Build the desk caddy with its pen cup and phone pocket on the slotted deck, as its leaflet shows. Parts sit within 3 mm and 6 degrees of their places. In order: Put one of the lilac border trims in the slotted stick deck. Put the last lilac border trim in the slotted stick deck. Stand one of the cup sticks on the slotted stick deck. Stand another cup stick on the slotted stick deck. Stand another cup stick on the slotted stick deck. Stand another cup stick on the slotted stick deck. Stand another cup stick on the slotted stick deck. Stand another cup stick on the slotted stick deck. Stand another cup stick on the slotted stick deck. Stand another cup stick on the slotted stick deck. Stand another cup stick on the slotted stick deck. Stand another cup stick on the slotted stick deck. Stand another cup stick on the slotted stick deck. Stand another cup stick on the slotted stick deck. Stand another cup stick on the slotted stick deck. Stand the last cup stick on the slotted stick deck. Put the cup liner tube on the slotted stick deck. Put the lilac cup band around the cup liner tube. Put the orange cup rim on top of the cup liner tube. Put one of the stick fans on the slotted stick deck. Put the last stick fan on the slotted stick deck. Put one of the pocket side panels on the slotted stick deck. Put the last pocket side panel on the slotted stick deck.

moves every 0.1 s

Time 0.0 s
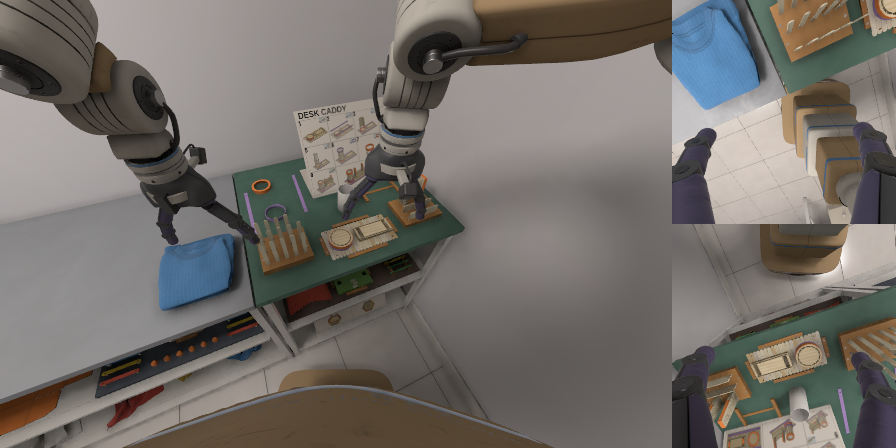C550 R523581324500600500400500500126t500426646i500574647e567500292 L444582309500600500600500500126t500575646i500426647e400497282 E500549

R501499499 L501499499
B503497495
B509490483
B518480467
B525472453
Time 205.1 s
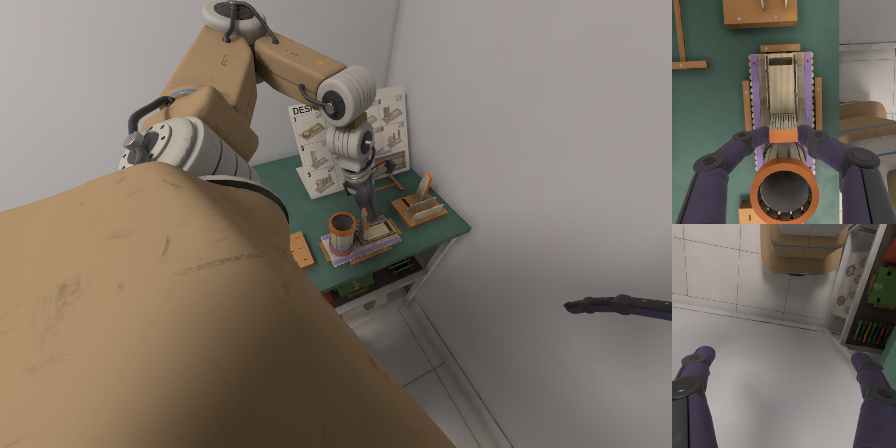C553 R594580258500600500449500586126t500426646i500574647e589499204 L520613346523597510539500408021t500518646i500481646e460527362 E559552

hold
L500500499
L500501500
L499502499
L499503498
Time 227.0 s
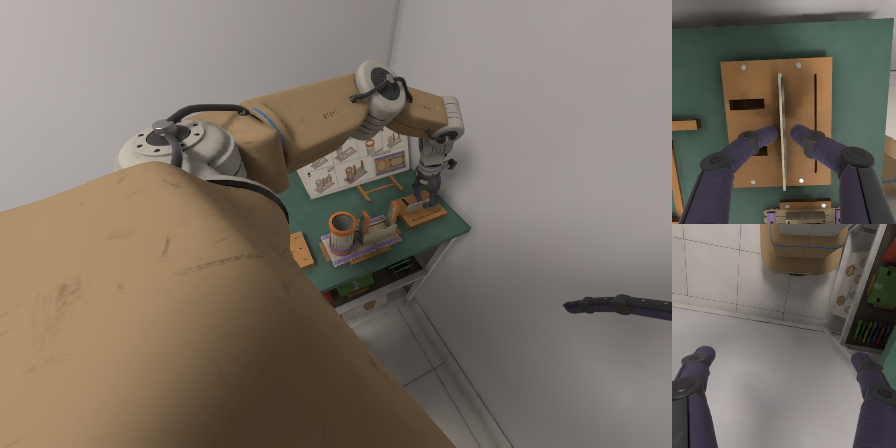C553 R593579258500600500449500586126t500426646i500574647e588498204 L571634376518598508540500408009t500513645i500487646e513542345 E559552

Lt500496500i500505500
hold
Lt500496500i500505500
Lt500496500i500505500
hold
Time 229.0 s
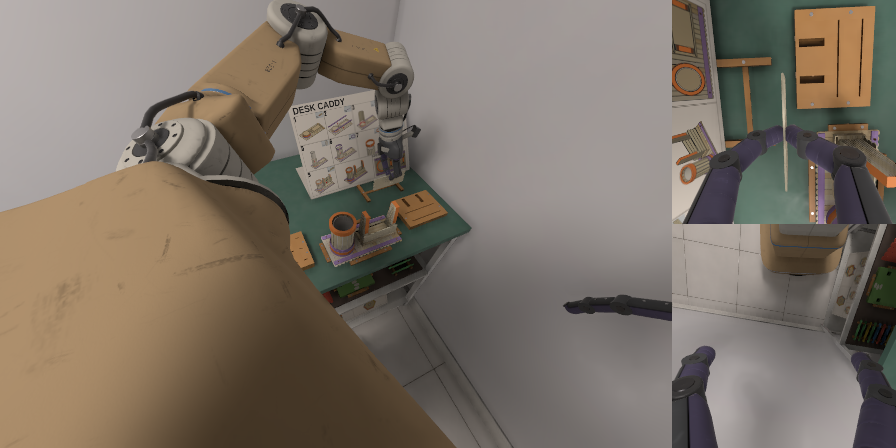C553 R593579258500600500449500586126t500426646i500574647e589499204 L540616386519598508540500408000t500508645i500494646e482527360 E559552

L466513463
L474519456
L477521455e484508502
L479519458
L486513471
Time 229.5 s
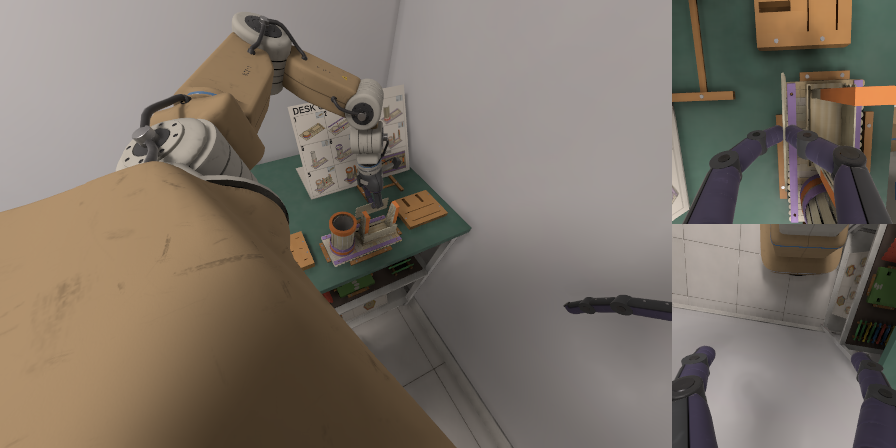C553 R594580258500600500449500586126t500426646i500574647e589499204 L527627364518598509540501408000t500508645i500494646e467531363 E559552

L492509484
L497504494
hold
hold
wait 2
L500498499
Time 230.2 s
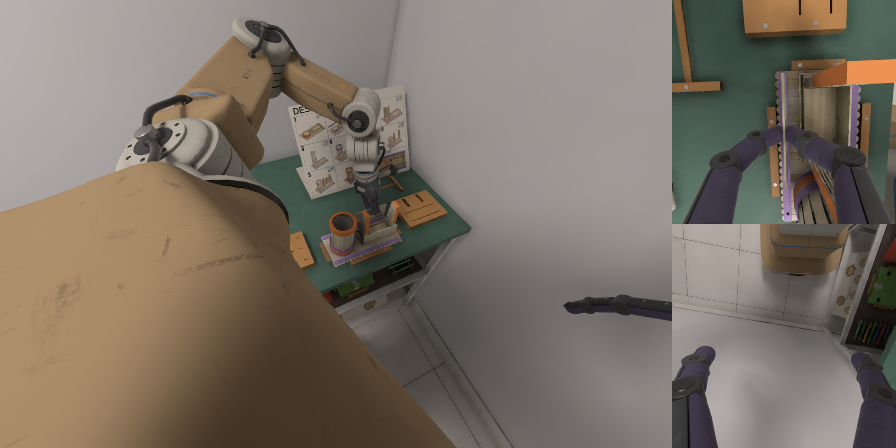C553 R594580258500600500449500586126t500426646i500574647e589499204 L526629362518598508540500408000t500508645i500494646e467532363 E559552

L501499499
hold
hold
hold
L501498494501500500500
L504498489502500501500
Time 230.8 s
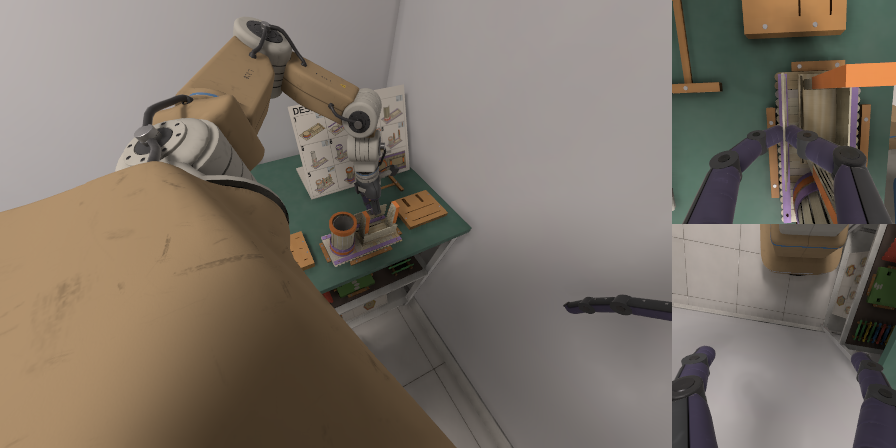C553 R594580258500600500449500586126t500426646i500574647e589499204 L527629362518598508540500408000t500508645i500494646e467532363 E559552

L505498487503500501500
L505499488503500501500
L503500491
L501502494501500501500
L500503497
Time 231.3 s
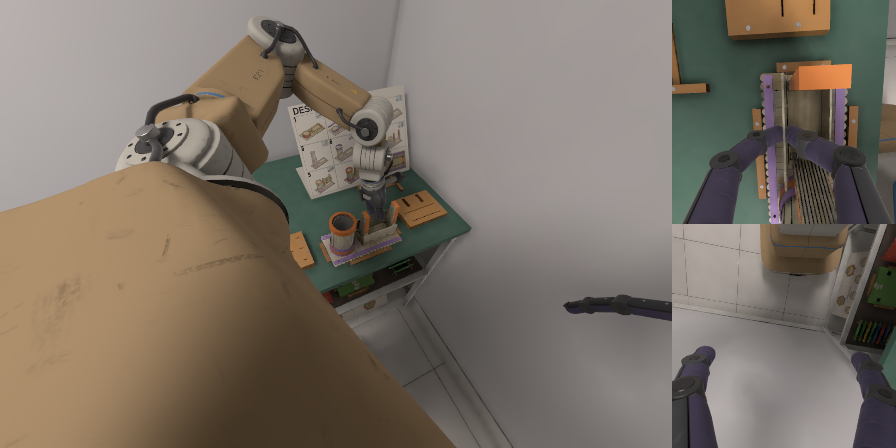C553 R594580258500600500449500586126t500426646i500574647e589499204 L529629357516598512540504408000t500508645i500494646e473532362 E559552

L500504498
L500504499
L499503499
L499504498
L500505498
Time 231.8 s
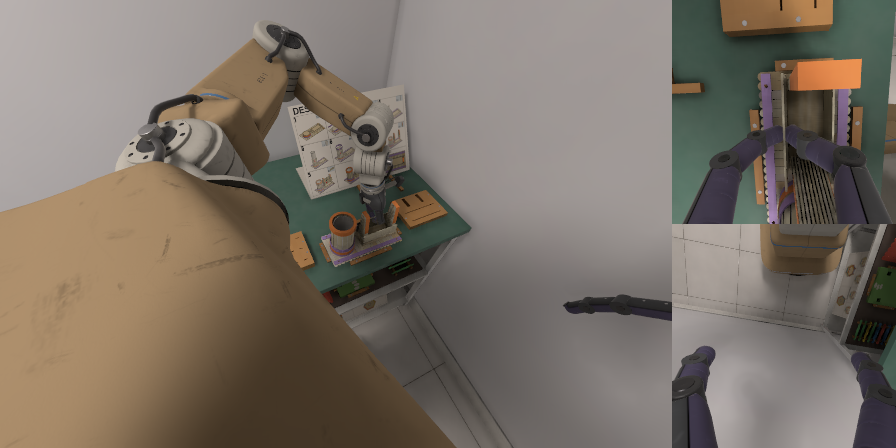C553 R594580258500600500449500586126t500426646i500574647e589499204 L529632357516598512540505408000t500508645i500494646e474534362 E559552

L500504499
L499503499
hold
hold
L500499499
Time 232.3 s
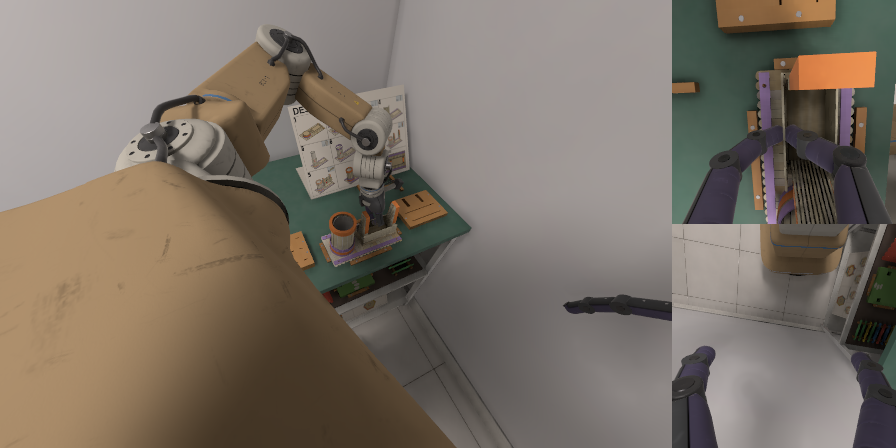C553 R594580258500600500449500586126t500426646i500574647e589499204 L529634357516598512540505408000t500508645i500494646e475535362 E559552

hold
Lt500493497i500511495
L500498499t500498499i500504498
Lt500501500i500499500
L500497498t500503500i500497500
L499496498t500505500i500495500
L499493499
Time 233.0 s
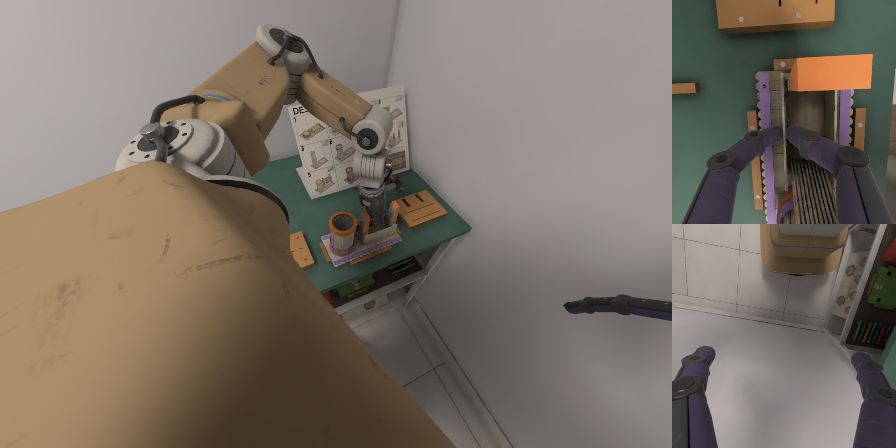C553 R594580258500600500449500586126t500426646i500574647e589499204 L529634357516598512540505408003t500511645i500491646e474535362 E559552

L499488499t500502500i500495500
L500480498t500501500
L500471498t500501501
L499462499t500502501
L499456499i500499501e493476498
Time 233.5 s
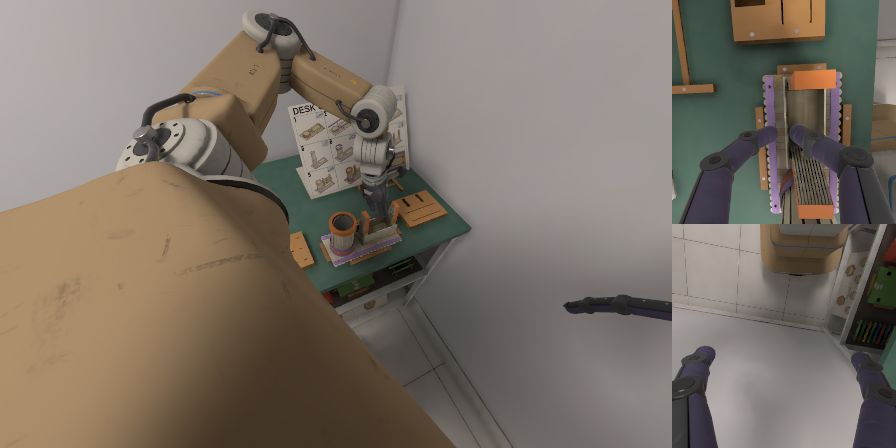C553 R594580258500600500449500586126t500426646i500574647e589499204 L529622357517598512540505408011t500514646i500487646e471529362 E559552

L500455499
L500460498
L500471498
L500481499
L500490499
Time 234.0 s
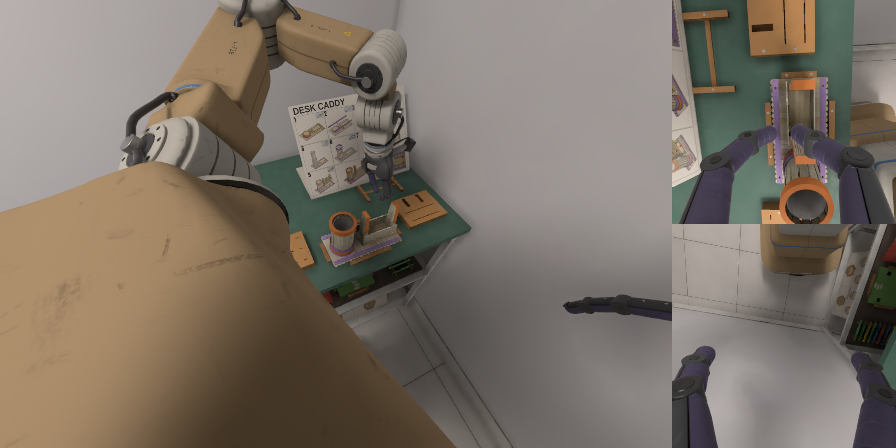C553 R594580258500600500449500586126t500426646i500574647e589499204 L529605357517598512540505408013t500515646i500486647e468521361 E559552

hold
hold
L499498498
hold
hold
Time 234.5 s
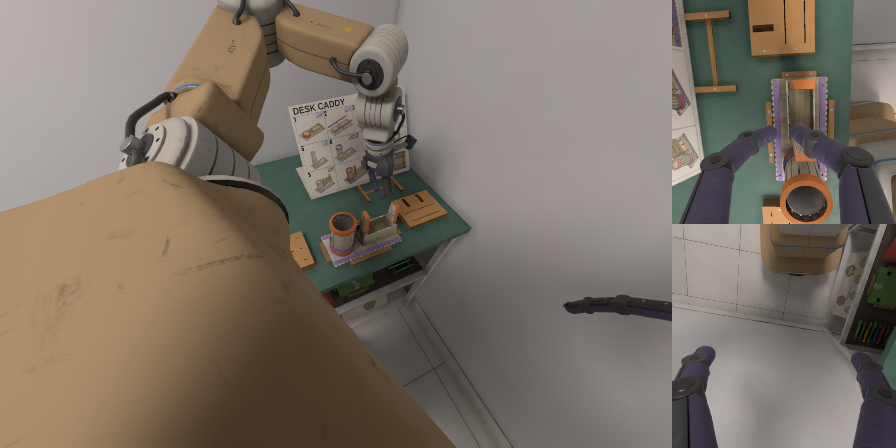C553 R594580258500600500449500586126t500426646i500574647e589499204 L529604357516598512540505408013t500515646i500486647e468520361 E559552

hold
hold
hold
hold
hold
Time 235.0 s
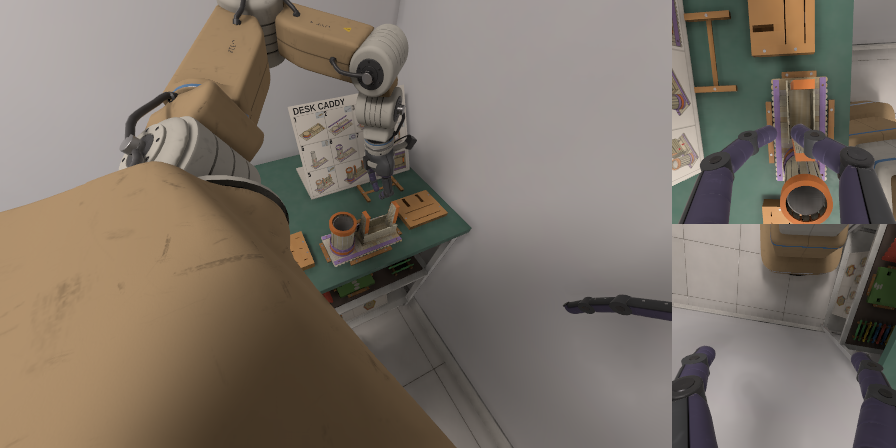C553 R594580258500600500449500586126t500426646i500574647e589499204 L529604357516598512540505408013t500515646i500486647e468520361 E559552

done
